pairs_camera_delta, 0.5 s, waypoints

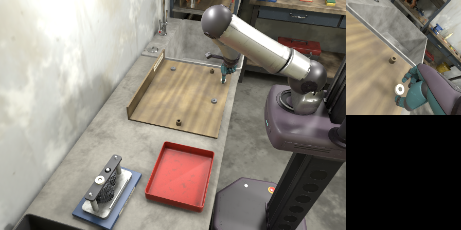R 260 -191 1388, -1 74 68, 20 -66 72, 24, tips 15 20 124, 15 73 125, 6 44 74, -10 40 66, -21 39 59. Base. Camera 1697, 1 -73 -68

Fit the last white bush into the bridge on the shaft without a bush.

position x=+0 y=+6 z=+4 rotation rx=+0.1 ry=-0.1 rz=+0.0 grip=+1 thumb thumb_x=+0 thumb_y=+0 thumb_z=+0 index index_x=+0 index_y=-1 index_z=+0 middle middle_x=+0 middle_y=+0 middle_z=+0 ring ring_x=+0 ring_y=+0 ring_z=+0 little little_x=+0 little_y=+0 little_z=+0 | base forward=+0 left=+0 turn_left=+0.0
